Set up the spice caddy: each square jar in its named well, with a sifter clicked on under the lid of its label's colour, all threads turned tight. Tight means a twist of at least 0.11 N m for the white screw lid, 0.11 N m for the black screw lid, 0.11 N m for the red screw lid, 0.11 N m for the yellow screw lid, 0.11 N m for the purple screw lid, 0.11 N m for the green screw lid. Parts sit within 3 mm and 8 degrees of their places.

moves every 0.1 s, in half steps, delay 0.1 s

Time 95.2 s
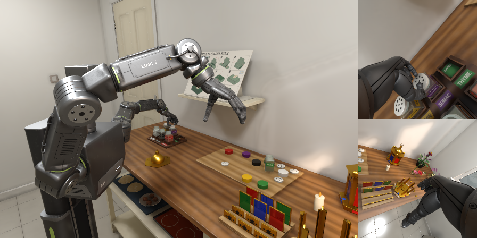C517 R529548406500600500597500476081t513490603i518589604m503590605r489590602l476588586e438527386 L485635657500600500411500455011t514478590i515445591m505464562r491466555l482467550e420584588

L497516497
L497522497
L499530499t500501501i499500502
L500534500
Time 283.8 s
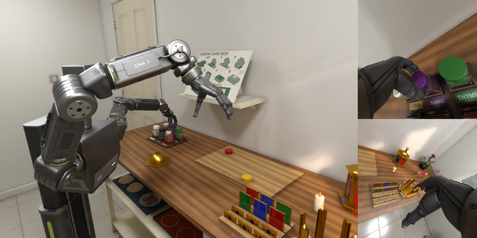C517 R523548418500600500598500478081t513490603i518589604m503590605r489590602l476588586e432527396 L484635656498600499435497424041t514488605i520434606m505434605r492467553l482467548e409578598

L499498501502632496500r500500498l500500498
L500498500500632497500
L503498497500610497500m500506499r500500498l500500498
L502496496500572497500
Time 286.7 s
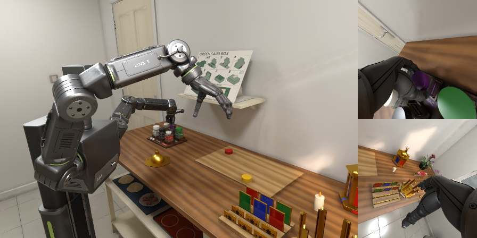C517 R523548418500600500598500478081t513490603i518589604m503590605r489590602l476588586e432527396 L485635656499600499514499401054t513494605i520428606m505428606r492466555l482467550e421577598

L496496498500534500500t500488500i500511500m500512500
L496496498499558499500t499500500i500512500m500504500
L497498497499588499500t500496499i500501499m500502498
L497498497499612499500t500490499i499501499m500503498r500500498l500500498
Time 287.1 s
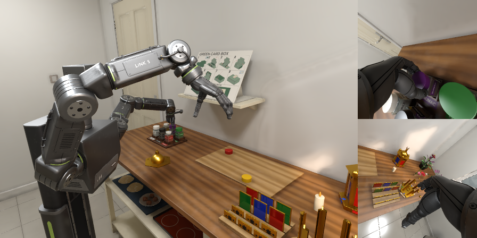C517 R523548418500600500598500478081t513490603i518589604m503590605r489590602l476588586e432527396 L485635657499600499498499400042t513490605i520436606m505435606r492466555l482467550e418576598

L497498497500626497500t501484498i499502499m500504498l501500498
L496496498500630497500t500487499m500506499r500500497
L497496500502632496500t500488498i499507499m500508498l501499498
L499498501502634496500r500500498
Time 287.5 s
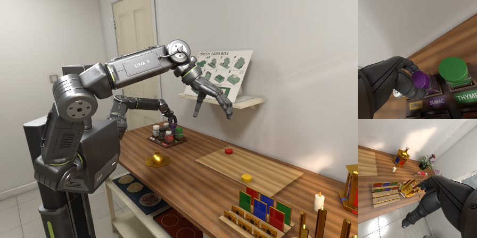C517 R523548418500600500598500478081t513490603i518589604m503590605r489590602l476588586e432527396 L484635656498600499436497423041t513488605i520434605m505434605r492466553l482467548e409577598

L500498500502636496500r500500498l500500498
L501496499500630497500
L502496496502594496500t498488498m500507499r500500498l500500498
L502496496500552497500
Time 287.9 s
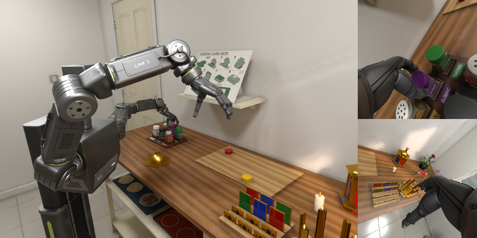C517 R523548418500600500598500478081t513490603i518589604m503590605r489590602l476588586e432527396 L484635657498600500401498487041t514488604i520435605m505435605r492466551l482467546e414588599

L499496496500520497500r500500498l500499498
hold
hold
Lt499487499r500499499l500499499
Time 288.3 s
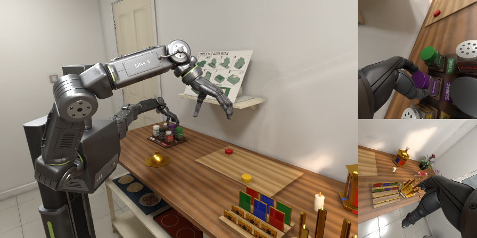C517 R523548418500600500598500478081t513490603i518589604m503590605r489590602l476588586e432527396 L484635656499600501400499510041t513489604i520435605m505435605r492466549l482466544e421590600

L500496497500498500500t500493500i500503500m500503500
L500496497500492500500t501500500i500499500m500501500r500500501l500500501
L499496499500474500500t500501500m500499500r500501501l500501501
L497498500500450500500t500501500i500498500m500498500
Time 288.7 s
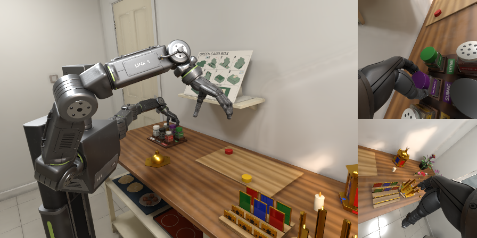C517 R523548418500600500598500478081t513490603i518589604m503590605r489590602l476588586e432527396 L485635656499600501400499507043t514490605i520434605m505435606r492466549l482465544e421590600

L496498498500420500500t500502500i500498500m500497500
L496498498500394500500t500502500i500497500m500497500
L496496496501378499500t500504500i500495500m500495500r500500502l500500501
L500496494500370497500t499502500r500500503
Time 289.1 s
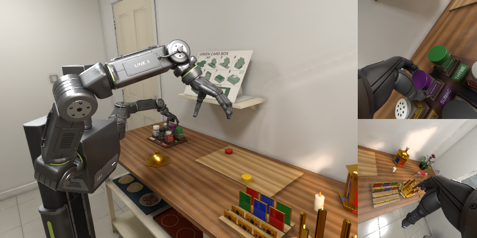C517 R523548418500600500598500478081t513490603i518589604m503590605r489590602l476588586e432527396 L484635657497600500408497461049t513492605i520431605m505431606r492466549l481466544e411586599

L503496494502368496500l501502503
L503498497502366496500l501502503e544454494
L501498499503366497500m501500500r500500502
L499496501503364497500
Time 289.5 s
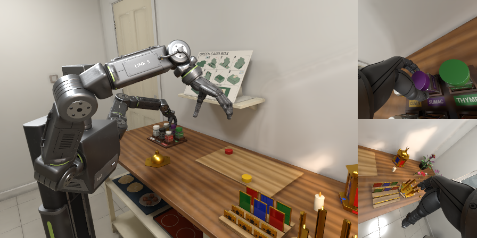C517 R523548418500600500598500478081t513490603i518589604m503590605r489590602l476588586e432527397 L485635656498600498459498409054t512494605i520428605m505428606r492467552l482468547e411573597

L497496500504386499500r500500502l500500501
L496498498503426500500l500500501
Lr500500502
Ll500500501
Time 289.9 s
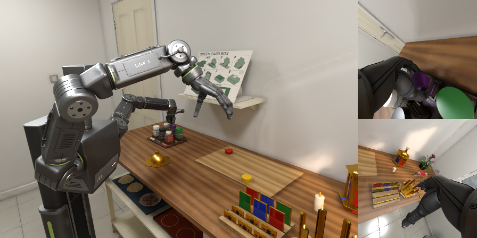C517 R523548418500600500598500478081t513490603i518589604m503590605r489590602l476588586e432527397 L485635656499600499516500401054t512494605i520428605m506428606r492467554l482468549e422575598

hold
Ll500499501
L497498500t500497500i500503500m500503500
L497498500500506500500t500492500i500508500m500509500
L496498501500514500500t500488500i500512500m500512500
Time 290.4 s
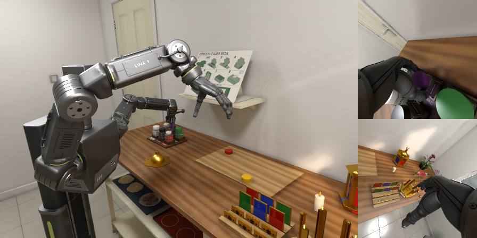C517 R523548418500600500598500478081t513490603i518589604m503590605r489590602l476588586e432527397 L485635656499600499518499402052t512494605i520429605m506429606r492467556l482467550e423576598

L496498501500536500500t500489500i500512500m500513499
L496498498500560500500t500499500i500500499m500502499
L497498497499590499500t500493499i499500499m500502498r500499499l500500499
L497498497499614499500t500487498i499502499m499504498r500500497l501500498
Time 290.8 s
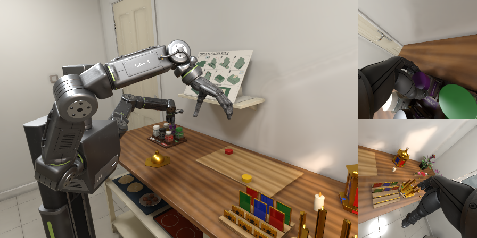C517 R523548418500600500598500478081t513490603i518589604m503590605r489590602l476588586e432527396 L485635657499600499501499400042t513490605i520436606m506436606r492467556l482467550e419574598

L496498498499630499500t500486498i499505500m499506498
L496498498500636497500i500507499m500508498l501500498
L496498501502638496500r500500498l500500498
L499498501502638496500r500500498l500500498
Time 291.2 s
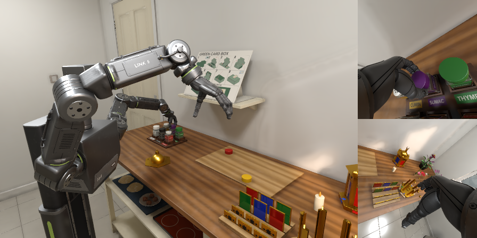C517 R523548418500600500598500478081t513490603i518589604m503590605r489590602l476588586e432527397 L484635656497600498438497422041t513488604i520435605m505434605r492467553l483467548e410574597

L499498501502640496500t499488498r500500498l500500498
L500498500500634497500
L502496496500598494500i499506500r500500498l500499498
hold
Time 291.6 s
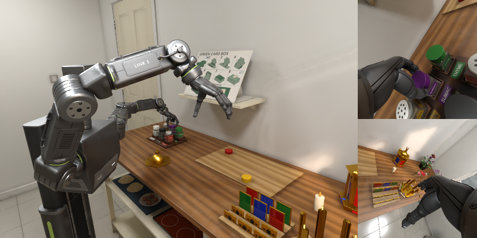C517 R523548418500600500598500478081t513490603i518589604m503590605r489590602l476588586e432527397 L484635657497600500401498487041t514488604i520435605m506435605r492467551l482467545e415588599

L499498496500522497500
R494498497 L497498497t498487498r500499498l500499499
hold
hold
